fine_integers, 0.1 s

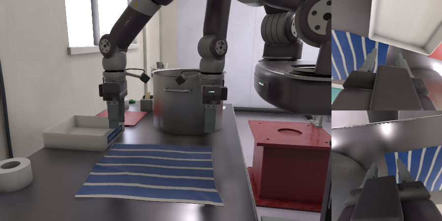R 284 3 73, 1 2 -100, -9 100 2, 56. L 560 25 77, 0 1 -100, 9 -100 -1, 56. Base. Camera 267 770 315, 18 -95 -25, -98 -19 -1
28383,318,7258,-1445,31290,263,5600,55985,2485,7745,-31249,-1428,-32,5600,0,0,0

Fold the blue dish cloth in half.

28062,420,7356,-1445,31263,223,5600,55669,2560,7921,-31271,-1433,-72,5600,-40,8,0
